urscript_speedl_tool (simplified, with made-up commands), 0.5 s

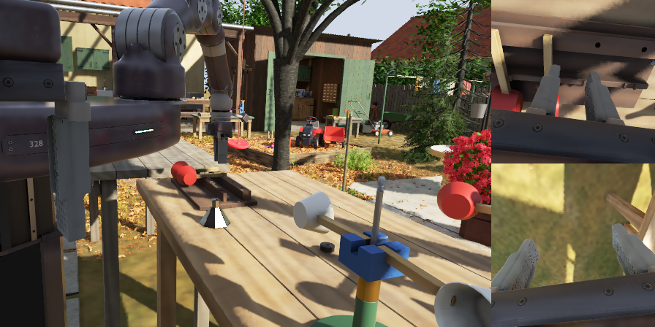R -148 87 193, 0 100 0, 77 0 63, 94. L -71 238 1191, 2 100 -2, 34 -2 -94, 34. Base. Camera 349, 1 21 98, 100 -5 0

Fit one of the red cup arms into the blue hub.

right: speedl(in_tool([0.000, -0.001, 0.000, 0.00, 0.00, 0.00]), a=5)
right: rq_move(0)
left: speedl(in_tool([0.001, -0.063, 0.015, 0.00, 0.00, -0.13]), a=5)
left: rq_move(163)
set_base([0.000, 0.000, 0.000])
